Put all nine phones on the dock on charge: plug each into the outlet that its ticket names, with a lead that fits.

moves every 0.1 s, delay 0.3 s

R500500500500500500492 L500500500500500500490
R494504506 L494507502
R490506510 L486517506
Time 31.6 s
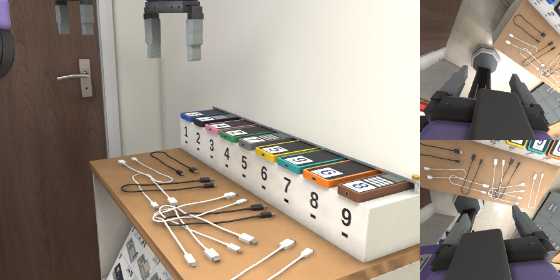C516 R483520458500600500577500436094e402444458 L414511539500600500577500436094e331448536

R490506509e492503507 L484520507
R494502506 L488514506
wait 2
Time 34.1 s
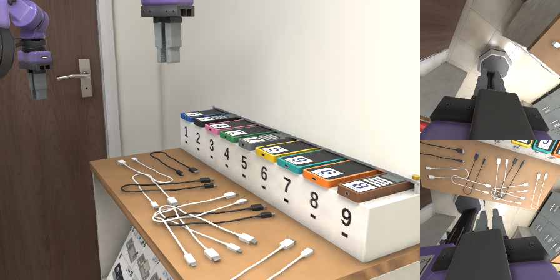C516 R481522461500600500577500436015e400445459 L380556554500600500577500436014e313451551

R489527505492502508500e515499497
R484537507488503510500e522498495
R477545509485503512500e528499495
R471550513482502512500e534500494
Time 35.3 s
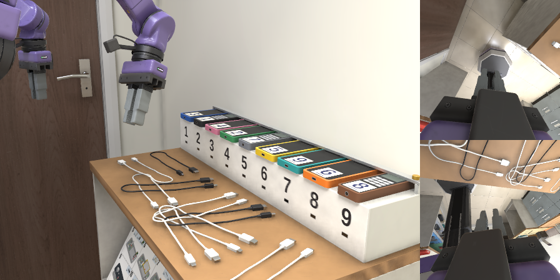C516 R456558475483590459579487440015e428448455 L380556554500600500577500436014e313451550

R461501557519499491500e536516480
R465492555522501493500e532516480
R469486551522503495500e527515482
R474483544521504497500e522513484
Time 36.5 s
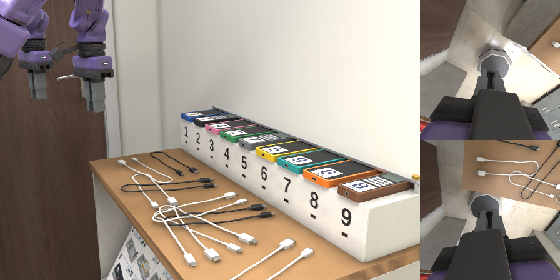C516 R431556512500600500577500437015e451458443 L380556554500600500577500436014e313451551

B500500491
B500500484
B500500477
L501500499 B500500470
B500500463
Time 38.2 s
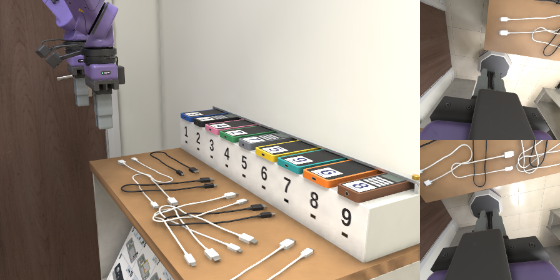C516 R446556461500600500535500406015e428458391 L424556522500600500534500406014e364451554

B500500414
B500500414
B500500415
B500500416
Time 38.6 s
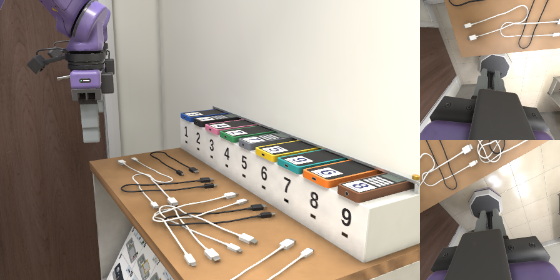C516 R444556439500600500513500401015e409458373 L435556504500600500513500401014e387451546

B500500417
B500500419
B500500422
B500500426
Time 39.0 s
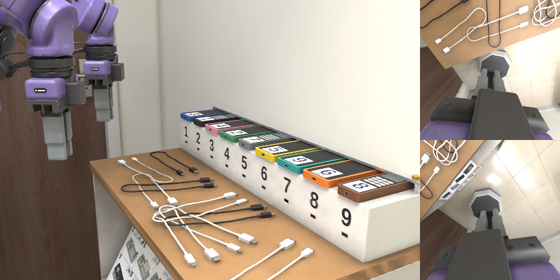C516 R436556415500600500487500401015e385458360 L444556479500600500487500401014e407451533

B500500430
B500500434
B500500438
B500500443
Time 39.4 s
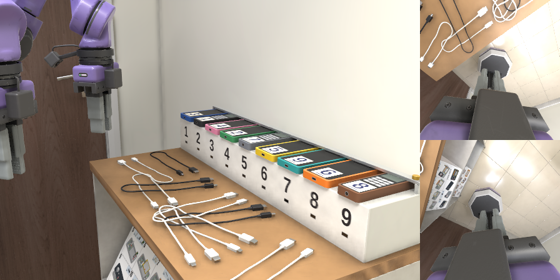C516 R423556395500600500465500406015e362458353 L446556456500600500465500406014e422451517

B500500449
L500500501 B500500455
B500500460
B500500467
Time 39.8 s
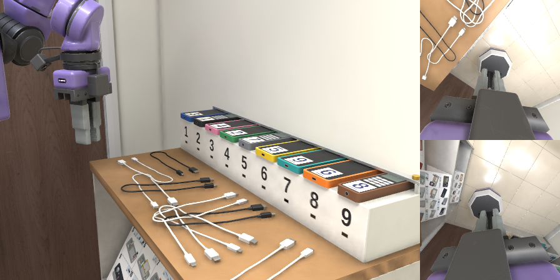C516 R410556382500600500448500414015e343458352 L443556438500600500449500414014e431451503

R500500501500499500500 B500500474
R501500501 B500500481
B500500487
L501500501 B500500494
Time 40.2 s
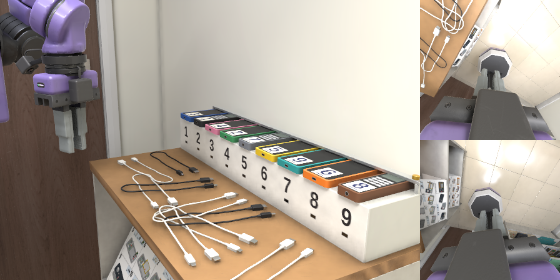C516 R401556375500600500439500421015e332458353 L440556427500600500439500421014e435451494

B505500498
B516500500
B530500501
L503502497 B543500501
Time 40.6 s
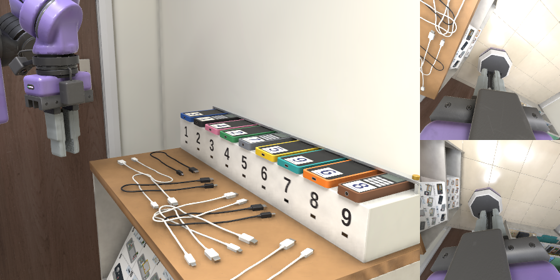C516 R399556373500600500437500422015e330458352 L440556424500600500437500423014e437451491

B552500500
B559500500
B562500500
B562500500
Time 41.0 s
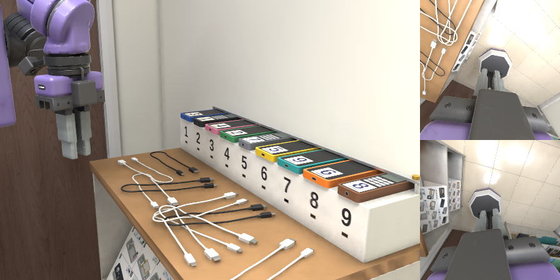C516 R409556365500600500437500422015e343458342 L450556415500600500437500423014e449451480

B558500500
B552500500
B543500500
B531500500
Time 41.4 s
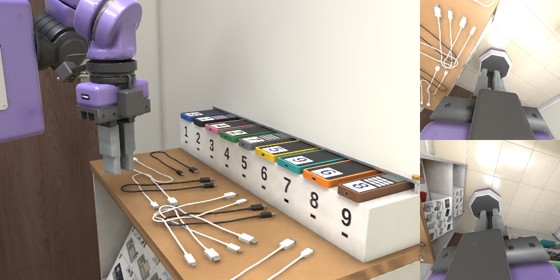C516 R430556348500600500437500422015e363458325 L471556398500600500437500423014e470451464

B518500500
B506500502
B500500507
L498499502 B499500515
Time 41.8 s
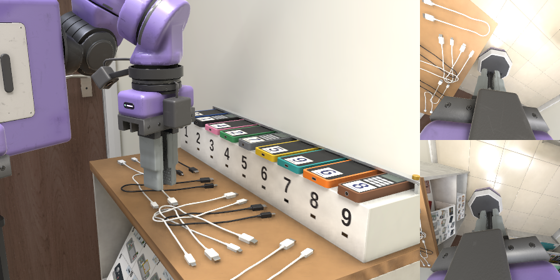C516 R444557336500600500437500422015e374458316 L485557387500600500437500423014e481451455

B500500525
R503501500 B500500534
L502501500 B500500542
L500500502500499500500 B500500549
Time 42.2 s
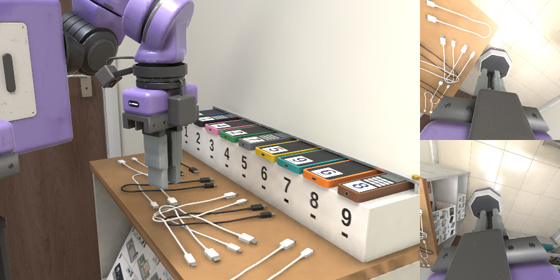C516 R445556339500600500440500420015e379458316 L485556391500600500439500421014e479451458

B500500556
B500500562
B500500568
R501500500 L501500500 B500500573
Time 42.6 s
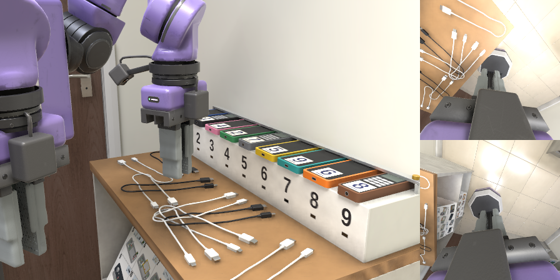C516 R457557347500600500451500413015e394458315 L489556403500600500450500413014e473451471

B500500577
B500500580
B500500582
B500500583
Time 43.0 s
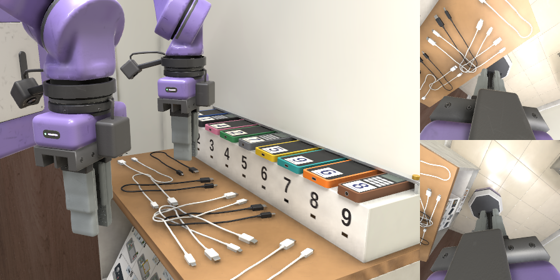C516 R471557362500600500470500405015e417458319 L491556424500600500470500405014e461451488

B500500583
L500500500 B500500582
B500500581
B500500578
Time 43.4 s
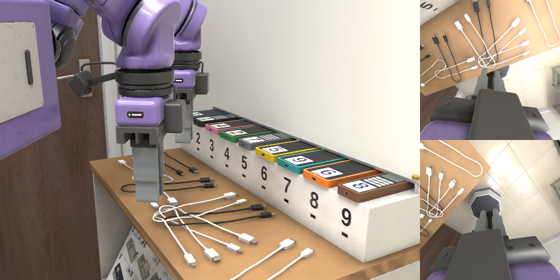C516 R483556384500600500494500400015e442458329 L487556449500600500494500400014e442451503

B500500575
B500500570
B500500565
B500500558
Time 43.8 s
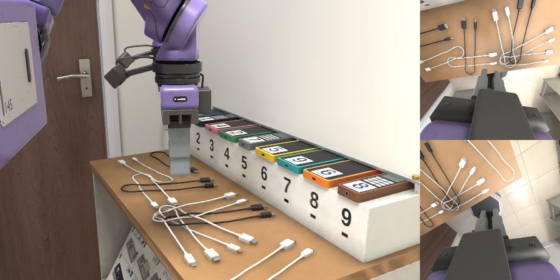C516 R490556408500600500518500402015e462458344 L478556471500600500518500402014e422451513

B500500552
B500500545
B500500537
B500500528
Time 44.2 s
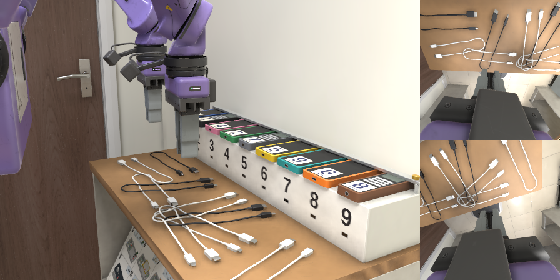C516 R491556427500600500536500407015e475458358 L467556487500600500536500407014e405451518

R500500499 L501500499 B500500519
B500500511
R500500498
hold
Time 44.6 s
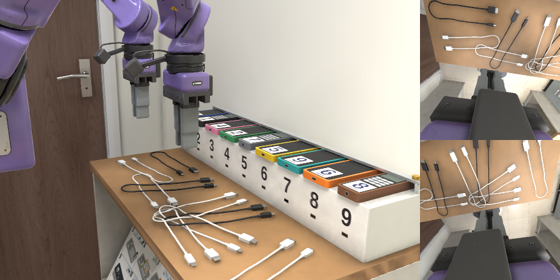C516 R490556437500600500545500411015e481458366 L460556495500600500546500411014e397451519

hold
hold
hold
L506505504500509499500
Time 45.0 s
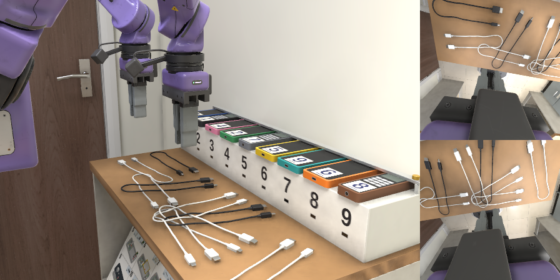C516 R489556438500600500546500411015e481458366 L459556495500600500547500412014e396451519

L513511507499518497503
L521517510499526496500
L524520512498531495500
L526522513499533495500e517528528
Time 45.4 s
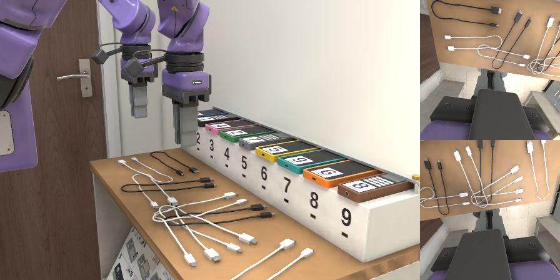C516 R489556438500600500546500411015e481458366 L461558496501600500539500408017e398452521

L526522514499534495503
L526522514499534494500
L526522513498535494500
L526522514498535494500
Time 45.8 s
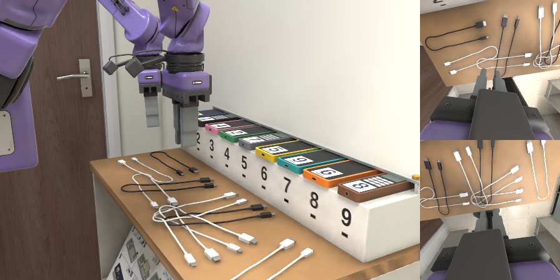C516 R489556438500600500546500411015e481458366 L469565501506600497503497400020e403461529

L526522513499535494503
L526522513499534494500e511537520
L526522513499534494500e511538518
L525522513499534495500e510538516
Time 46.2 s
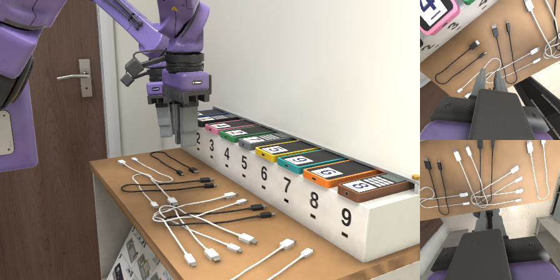C516 R489556438500600500546500411015e481458366 L478572505509599491462496408023e408473538

L524521513499533495500
L521519511498529495500
L518516509499524496503
L511510506499516497500
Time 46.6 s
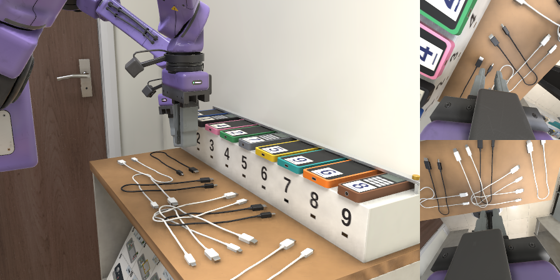C516 R489556438500600500546500411015e481458366 L487580510510598486429498430023e412485543

hold
hold
hold
hold
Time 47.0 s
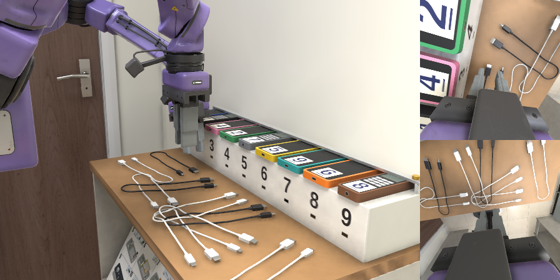C516 R490556438500600500546500411015e481458366 L491584512510598482415499448026e414492544

hold
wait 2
L498510504502501501500
L496520507503502501500
L495527509504502502500
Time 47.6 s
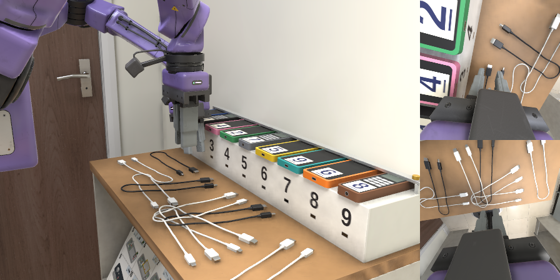C516 R489556438500600500546500411015e481458366 L491584512511598482415500448026e414492544

L495527508503502502500
L497524506
L498519503501501500500
L499512501e502508501
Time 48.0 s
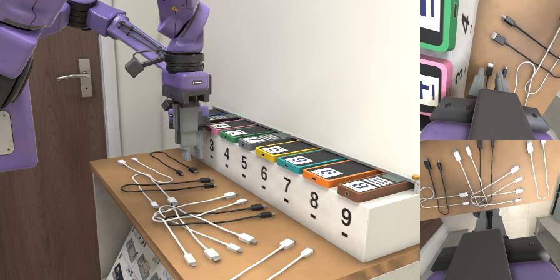C516 R489556438500600500546500411015e481458366 L490592515508599485414500450026e416495544

Le500504501
hold
L500500500500500500473
hold
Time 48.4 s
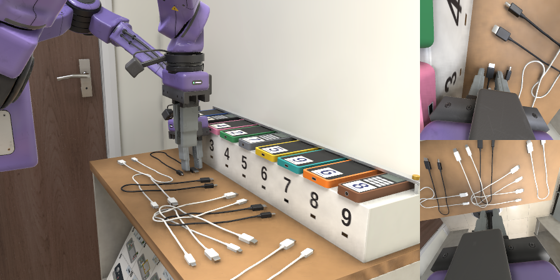C516 R489556438500600500546500411015e481458366 L489597515508599486413500450026e417497544

hold
hold
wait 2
L500486501500499500500
L499474503500496500500
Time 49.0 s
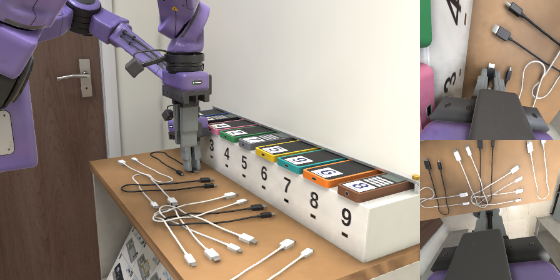C516 R489556438500600500546500411015e481458366 L489597515508599486413500450015e417497544

L496468509500488500500
L492473515500479500500e481482506
L490483522500472500500
L488492526500468500500
L488497528500466500500
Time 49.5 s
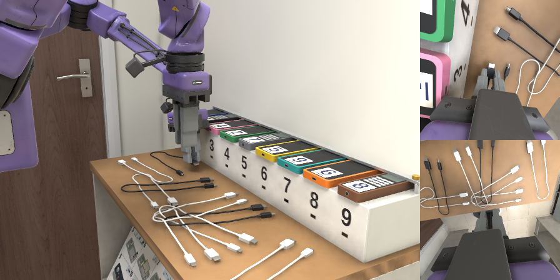C516 R489556438500600500546500411015e481458366 L488588518510599487420500440015e413492545

L488499528500465500500
L488499527500465500500e486488502
L488499528500465500500
L487499528500465500500
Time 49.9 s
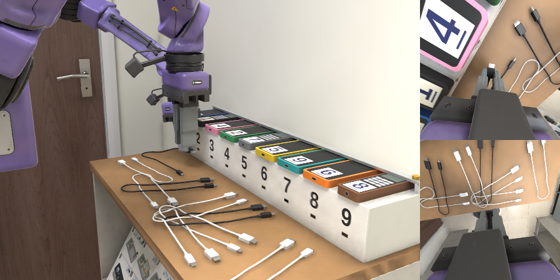C516 R489556438500600500546500411015e481458366 L485586526514599491444500417015e407487546

L487499529500465500500
L487499528500465500500
L487499527500465499500e493488496
L487499527500465499500e494488496
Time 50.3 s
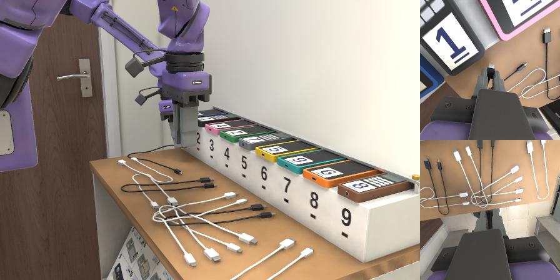C516 R489556438500600500546500411015e481458366 L481586535516599497482500402015e403483546

L487500527500466500500e497490495
L492507525500472500500
L499513520500479500500
L507514515
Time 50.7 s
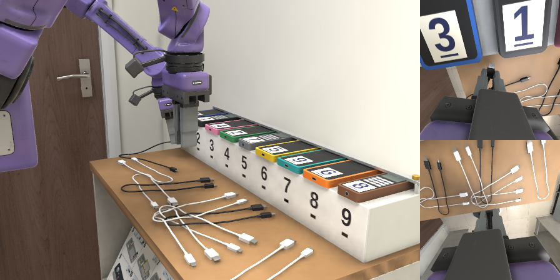C516 R489556438500600500546500411015e481458366 L476585544517598504524500403015e401478545

L511510511
L510504506
L505501503
hold
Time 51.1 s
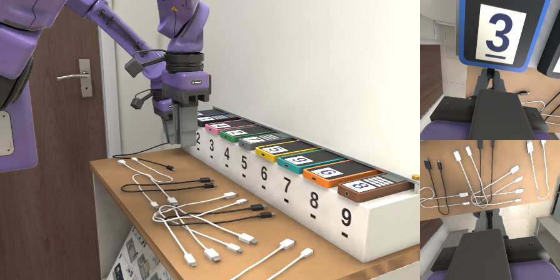C516 R490556438500600500546500411015e481458366 L476589552515599508545500411015e405480544

hold
hold
hold
L501501501500499500500
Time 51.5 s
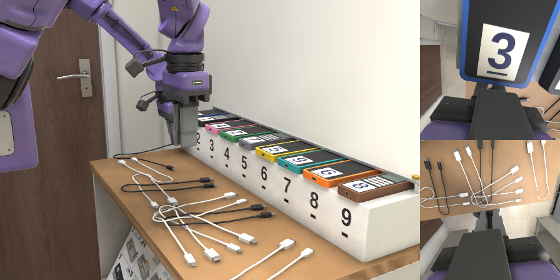C516 R489556438500600500546500411015e481458366 L478590552516598508545500411015e406481544

L502501502
L505501503
L507500504
L509500505
L511500505
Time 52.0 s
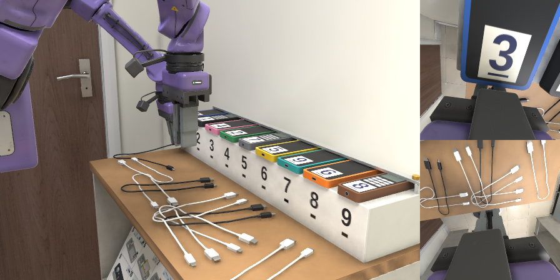C516 R489556438500600500546500411015e481458366 L478590553516598508546500411015e406481544

L512501506
L512501506
L509501505501500499500
L508501504
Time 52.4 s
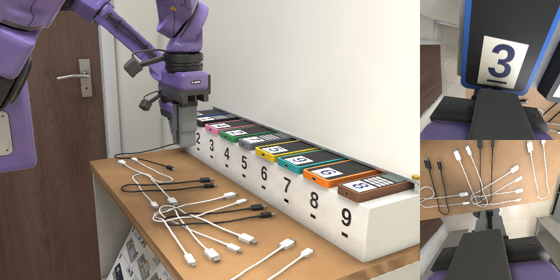C516 R489556438500600500546500411015e481458366 L480590554515599507546500411015e408483544

L504501502
L500501500
L499501499
hold
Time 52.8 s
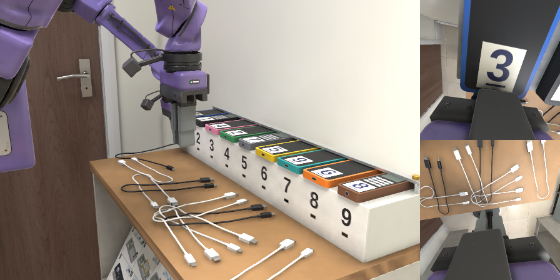C516 R489556437500600500546500411015e481458366 L480590554514599508546500411015e408483544

hold
R500500500 L499500499
hold
hold
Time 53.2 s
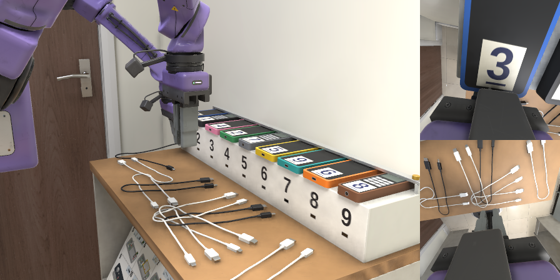C516 R489556438500600500546500411015e481458366 L480590554516598509546501411015e408482543

L499500499499500500514
L499500499499500500512e498503503
Le498503503
hold
R502500494 L498493498500501500500
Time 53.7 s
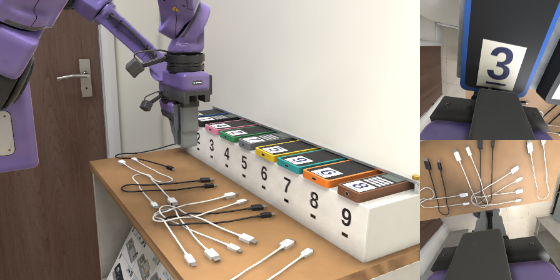C516 R490557438500600500546500411015e481458366 L480590554516598508546500411029e407482544

R507500482 L494481493501502500500
R514500467 L493476479501508500500
R519501452e495511452 L495480458501519501500e491485496
R523501442e492517443 L499489441500529501500e499492496
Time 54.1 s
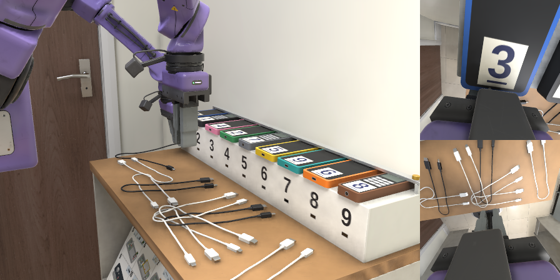C516 R490557437500600500546500411015e481459364 L479589554516598508546500411027e405481544

R525502437e487522438 L502496432500534501500e506497495
R525502439499501500500e484524442 L503500432500534501500e511499493
R522502444e483526448 L503502435500533501500
R519501451e490544447 L502502438499532500500
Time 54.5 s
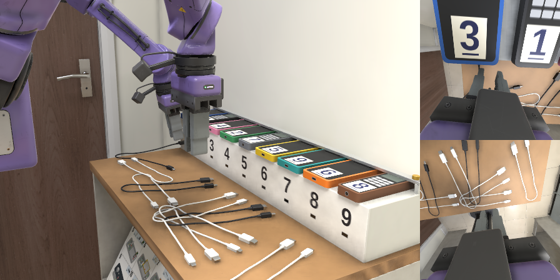C516 R496557421500600501546501411015e478463346 L478583539517598505524501403027e404476542

R516501460e497565447 L502502437499533500500
R513502469e502576454 L502502433499534500500
R509502479e502557472 L503501430500535501500
L503501429500536501500
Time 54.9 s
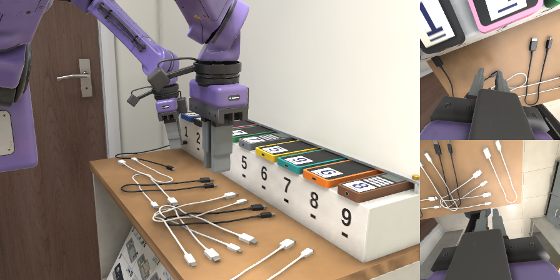C516 R504557403500600501546501411015e474478326 L479583517517599498485501401027e409477540

R502500496 L502501430500536501500
L501502431499536500500
L501502433499535500500e530514479
L502501437499533500500e528516480
